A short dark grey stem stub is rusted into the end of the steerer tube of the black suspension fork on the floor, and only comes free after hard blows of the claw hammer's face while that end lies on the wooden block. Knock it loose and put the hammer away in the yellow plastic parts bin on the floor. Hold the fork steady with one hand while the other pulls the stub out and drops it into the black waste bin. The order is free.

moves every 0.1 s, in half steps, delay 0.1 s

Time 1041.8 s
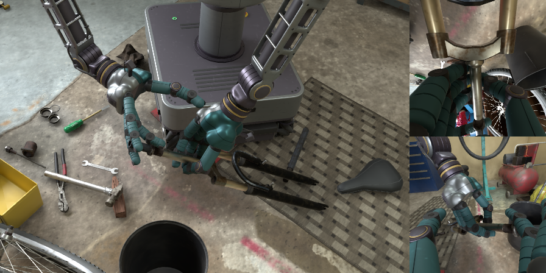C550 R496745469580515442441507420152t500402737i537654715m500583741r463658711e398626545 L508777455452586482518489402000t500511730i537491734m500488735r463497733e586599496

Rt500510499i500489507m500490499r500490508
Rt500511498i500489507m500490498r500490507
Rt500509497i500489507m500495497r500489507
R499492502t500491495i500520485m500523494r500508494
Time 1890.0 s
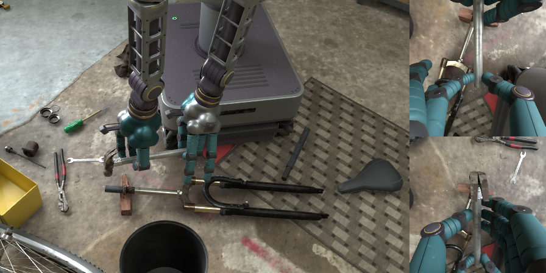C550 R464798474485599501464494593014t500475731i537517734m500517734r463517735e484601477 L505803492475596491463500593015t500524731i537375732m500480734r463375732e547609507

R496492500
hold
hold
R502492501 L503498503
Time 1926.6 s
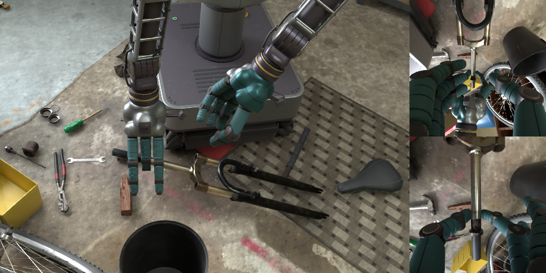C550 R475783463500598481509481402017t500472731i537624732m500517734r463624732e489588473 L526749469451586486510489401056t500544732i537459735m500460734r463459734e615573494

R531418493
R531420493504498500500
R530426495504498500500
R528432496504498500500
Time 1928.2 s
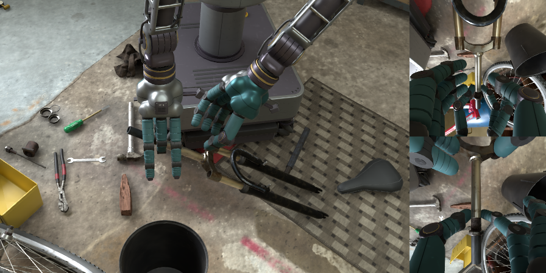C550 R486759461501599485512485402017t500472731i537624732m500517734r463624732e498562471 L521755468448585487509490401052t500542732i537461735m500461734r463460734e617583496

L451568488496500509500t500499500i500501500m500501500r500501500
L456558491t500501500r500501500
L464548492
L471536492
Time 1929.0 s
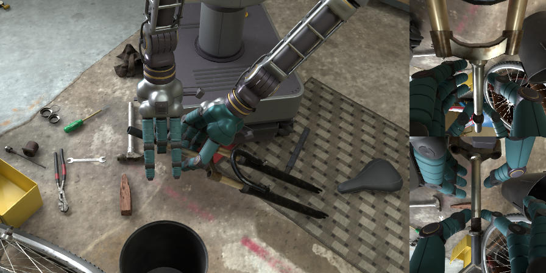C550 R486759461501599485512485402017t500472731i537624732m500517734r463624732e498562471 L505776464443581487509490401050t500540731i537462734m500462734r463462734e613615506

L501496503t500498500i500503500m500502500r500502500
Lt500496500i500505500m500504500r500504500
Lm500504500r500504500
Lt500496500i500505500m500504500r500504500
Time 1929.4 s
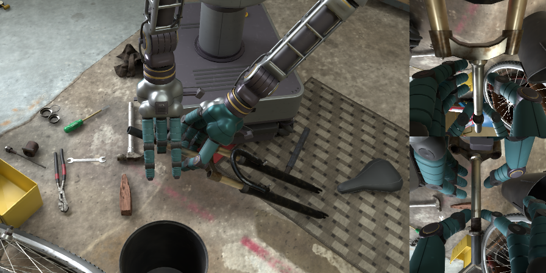C550 R486759461501599485512485402017t500472731i537624732m500517734r463624732e498562471 L505776464443581486509489401047t500539731i537464734m500464734r463464734e613614506

Lt500496500i500505500m500504500r500504500
Lt500496500i500505500m500504500r500504500
Lt500496500i500505500m500504500r500504500
Lt500496500i500505500m500504500r500504500
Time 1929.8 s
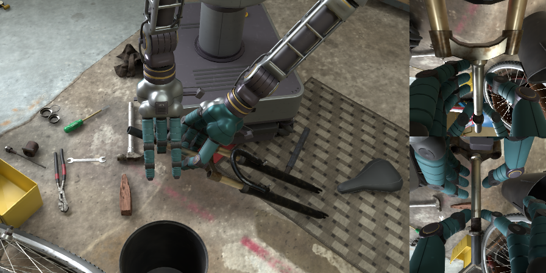C550 R486759461501599485512485402017t500472731i537624732m500517734r463624732e498562471 L505776464443581486509489401038t500534731i537470734m500468734r463468734e613614506

Li500505500m500504500r500504500
Lt500496500i500505500m500504500r500504500
Li500505500m500504500r500504500
Lt500496500i500505500m500504500r500504500
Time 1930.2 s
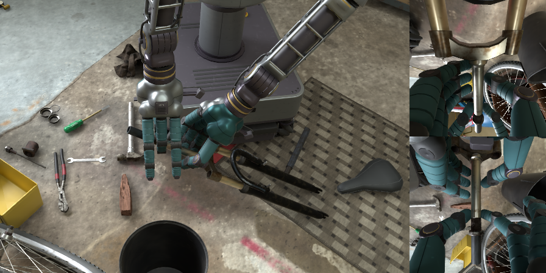C550 R486759461501599485512485402017t500472731i537624732m500517734r463624732e498562471 L505776464443581486509489401029t500530731i537476734m500473734r463473734e613614506

Li500505500m500504500r500504500
Lt500497500i500505500m500504500r500504500
Lt500497500i500505500m500504500r500504500
Lt500497500i500505500m500504500r500504500
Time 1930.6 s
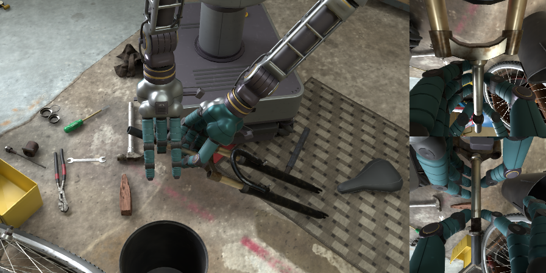C550 R486759461501599485512485402017t500472731i537624732m500517734r463624732e498562471 L505776464443581486509489401021t500527731i537482734m500478734r463478734e613614506

Lt500497500i500505500m500504500r500504500
Lt500497500i500505500m500504500r500504500
Lt500497501i500505500m500504500r500504500
Lt500497501m500504500r500504500
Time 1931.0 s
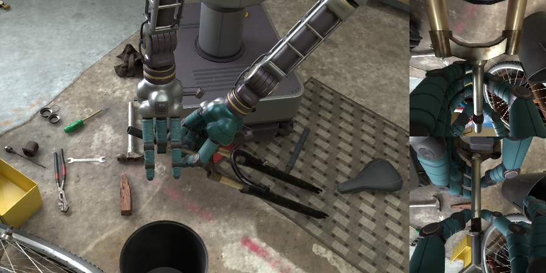C550 R486759461501599485512485402017t500472731i537624732m500517734r463624732e498562471 L505776464443581486509489401013t500523731i537488735m500482734r463482734e613614506

Lt500496500m500504500r500504500
Lt500495500m500504500r500504500
Lt500495500m500504500r500504500
Lt500495500m500504500r500504500
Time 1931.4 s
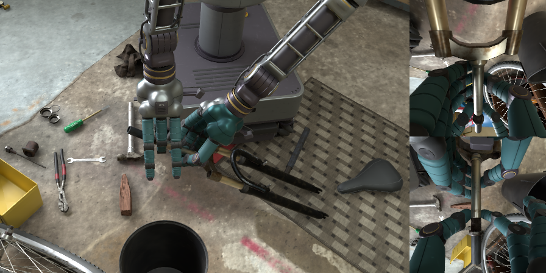C550 R486759461501599485512485402017t500472731i537624732m500517734r463624732e498562471 L505776464443581486509489401005t500520732i537491735m500487734r463487734e613614506

Lt500497498i500502499m500501499r500501499
Lt500491495i500506498m500503498r500503498
Lt500485492i500509496m500506496r500506496
Lt500484492i500508496m500507497r500507497
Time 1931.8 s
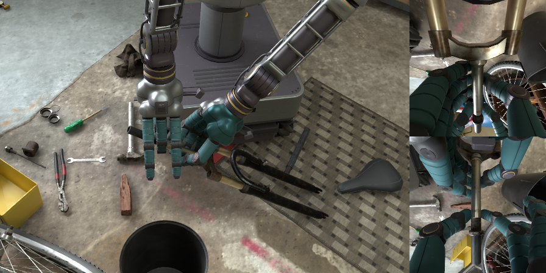C550 R486759461501599485512485402017t500472731i537624732m500517734r463624732e498562471 L505776464443581486509489401000t500517731i537493734m500490733r463489734e612614506

Li500507497r500507497
Lt500486494
L503492503i500505498r500506498
L505490504
Rm500474489 L507488505
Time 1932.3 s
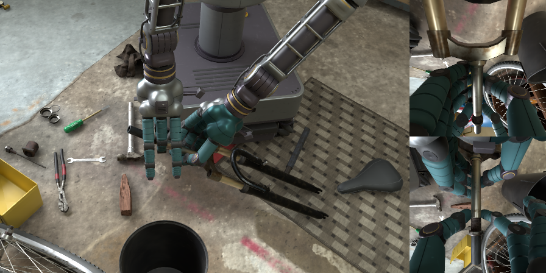C550 R486759461501599485512485402017t500472731i537624732m500517734r463624732e498562471 L505776463443581486509489401000t500514730i537496732m500491733r463491732e612615506

L507488505
L507486505
L509484504i500506498
hold
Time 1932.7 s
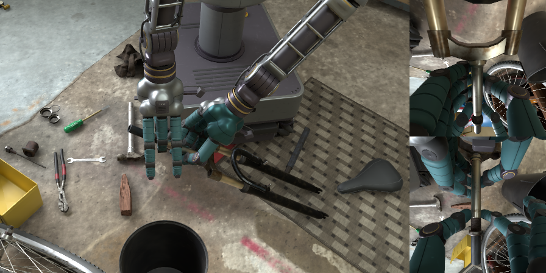C550 R487758461501599485512485402017t500472731i537624732m500516734r463624732e498562471 L505775464443581486509489401000t500515730i537496733m500491733r463491733e613614506

Lm500507498
Lt500485494
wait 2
R501486503 Lt500484493i500508496m500507497r500507497
hold
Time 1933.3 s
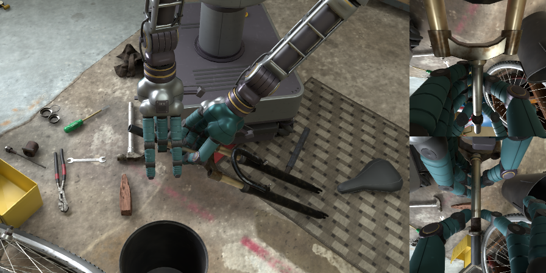C550 R487758461501599485512485402017t500472731i537624732m500516734r463624732e498561471 L506775464443581486509490401000t500515731i537496733m500491733r463491733e613614506

hold
Lt500484493m500508497
hold
hold
R498502499t500515495m500481492
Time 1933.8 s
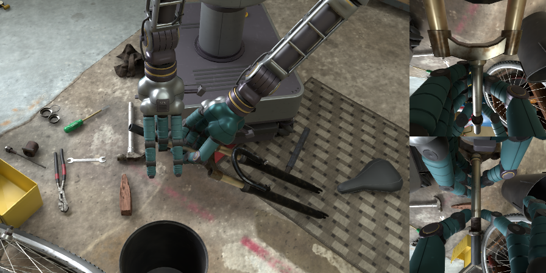C550 R487757462501599485512485402017t500472731i537624732m500517734r463624732e499561471 L506775464443581486509490401000t500514731i537496733m500491734r463491733e614613506

Rt500505498m500493497
Rt500499500m500501500
Rt500499500m500501500
R498494499t500499500m500502500
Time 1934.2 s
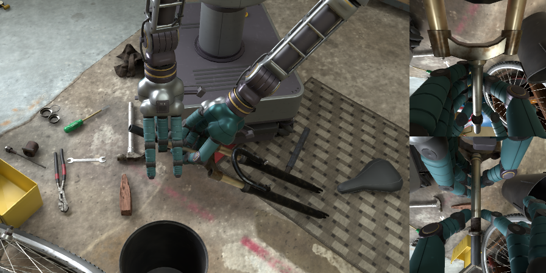C550 R487758462501599485512485402019t500470732i537624732m500517734r463624732e499562471 L506775464443581486509490401000t500514731i537496733m500491734r463491733e614614506

Rt500499500m500503500
Rt500495499i500507497m500508500r500507497
Rt500489499i500522488m500516500r500521489
Rt500481499i500525486m500520500r500522488
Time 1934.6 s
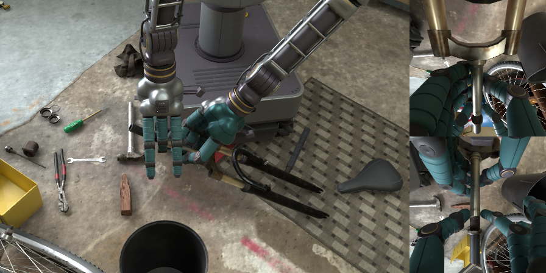C550 R487758461501599485512485402026t500467732i537625732m500520734r463625732e498561471 L506775464443581486509490401000t500514731i537496733m500491734r463491733e614614506

Rt500485500i500522486r500522487
Rt500494500i500519486r500520486
Rt500502500i500514488r500516487
Rt500505500i500510491r500511491
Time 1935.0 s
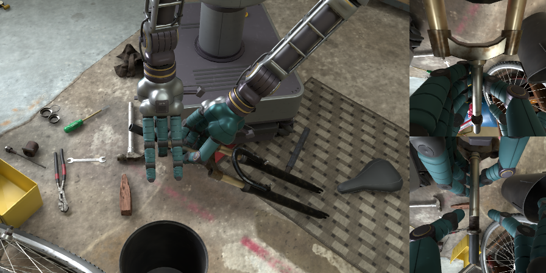C550 R487758461501599485512485402060t500451731i537653716m500540734r463653716e498561471 L506775464443581486509490401000t500514731i537496733m500491734r463491733e614614506

Rt500505500
Ri500503498
hold
hold
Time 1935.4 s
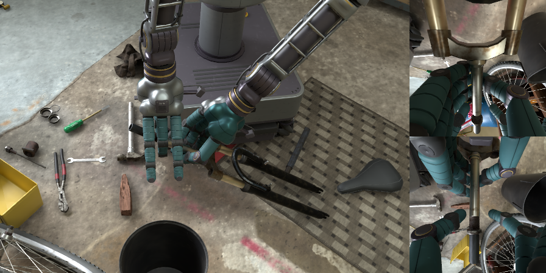C550 R487758461501599485512485402056t500456731i537664707m500540734r463664707e498561471 L506775464443581486509490401000t500514731i537496733m500491734r463491733e614614506

Rr500500499
hold
Rr500502498
Rr500504496
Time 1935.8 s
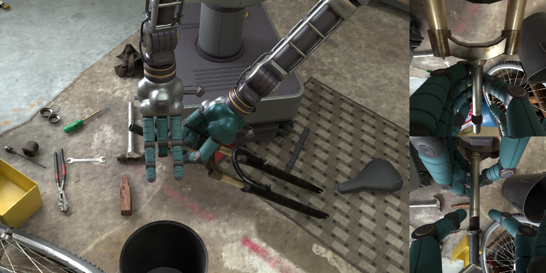C550 R487758461501599485512485402056t500456731i537664707m500540734r463660711e498561471 L506775464443581486509490401000t500514731i537496733m500491734r463491733e614614506

Rr500504496
Rr500506494
Rr500506494
R501498503r500506494
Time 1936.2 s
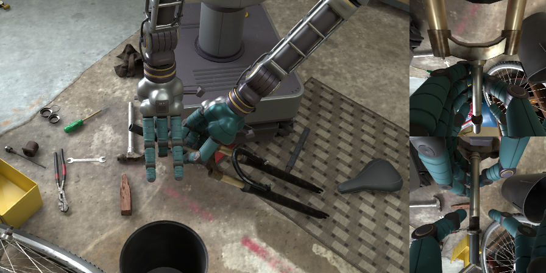C550 R487758461501599485512485402056t500456731i537664707m500540734r463658712e498561471 L506775464443581486509490401000t500514731i537496733m500491734r463491733e614614506

R501500503r500506494
hold
Rr500507494
hold
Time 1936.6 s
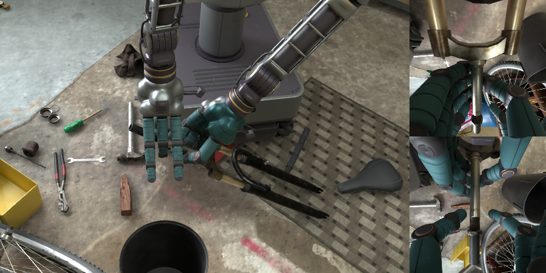C550 R487759461501599485512485402056t500456731i537664707m500540734r463657713e498562471 L506775464443581486509490401000t500514731i537496733m500491734r463491733e614614506

hold
R483488499499500502500m500499500
R465480496500500504500t500503500i500498501m500495499r500499501
R455470499500502506500t500501500i500500499m500499500r500500499
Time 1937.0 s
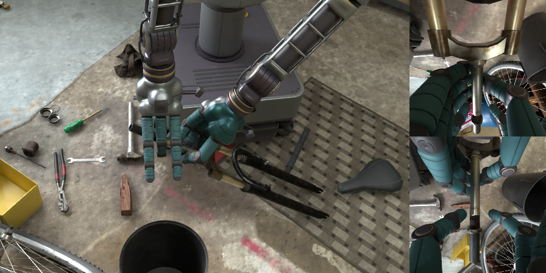C550 R484758461500599484513485402055t500457731i537664707m500540734r463664707e498562471 L506775464443581486509490401000t500514731i537496733m500491734r463491733e614614506

R454466501500502506500t500502500i500500499m500497499r500499500
R457466504499502508500t500505499i500494505m500492498r500497503 Li500508497r500508497
R459466500499500508500t500500501i500501500m500499500r500505496
R465470501500500506500i500502499m500503501r500506494
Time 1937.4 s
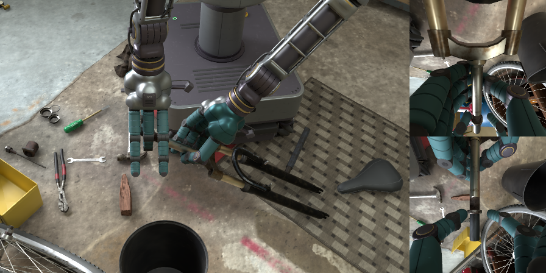C550 R476752461496599484512485402046t500460731i537660709m500534733r463658713e497557471 L506775464443581486509490401000t500514731i537496733m500491734r463491734e614614506

R471476501500500506500t500498501r500505495
R484486502r500504496
Ri500501499r500504496
hold
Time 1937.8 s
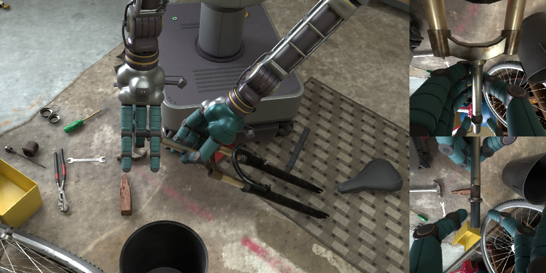C550 R470748461493598484513485402052t500458732i537662709m500538734r463659711e497553471 L506775464443581486509490401000t500514731i537496734m500491734r463491734e614614506

Rr500504496
Rr500504496
Rt500505500m500496500r500507494
hold
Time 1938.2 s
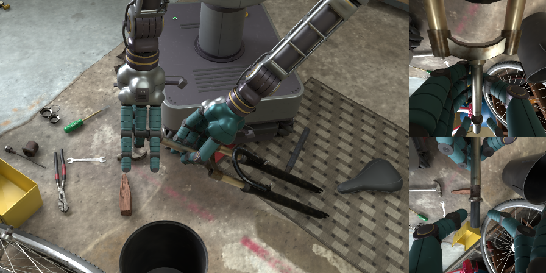C550 R470748461493598484513485402052t500459732i537662709m500539734r463657713e498553471 L506775464443581486509490401000t500514731i537495734m500491734r463491734e614614506

Rt500505500m500496500
Rt500505500m500496500
Rt500505500m500496500
Rt500505500m500496500
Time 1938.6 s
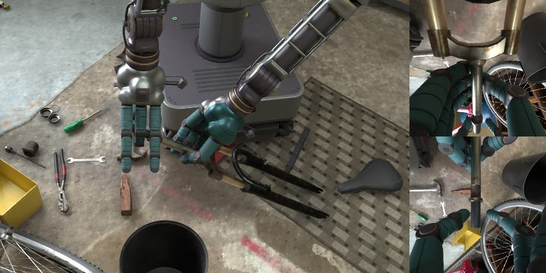C550 R470748461492598484513485402041t500465732i537662709m500534734r463664707e498553471 L506775464443581486509489401000t500514731i537495734m500491734r463491734e614614506

Rt500505500m500496500
Rt500505500m500496500
Rt500505500m500496500
Rt500505500m500496500
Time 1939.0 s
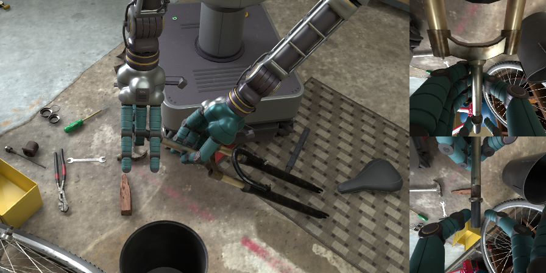C550 R470748461492598484513485402031t500470732i537662709m500529734r463664707e498553471 L506775464443581486509489401000t500514731i537495734m500491734r463491734e614614506

Rt500499500m500496501
Rt500499500m500496501
Rm500495500
Rm500494500
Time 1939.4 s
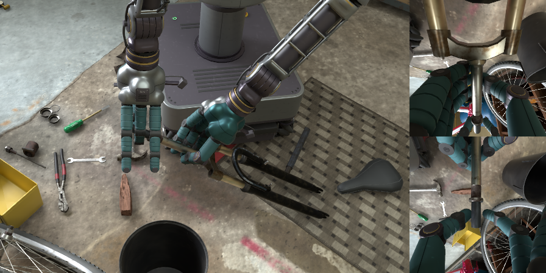C550 R470748461492598484513485402026t500470732i537662709m500524735r463664707e498553471 L506775464443581486509489401000t500514731i537495734m500491734r463491734e614614506

Rm500494500 Li500509496r500509496
Rm500495500
Rm500494500
Rm500494500
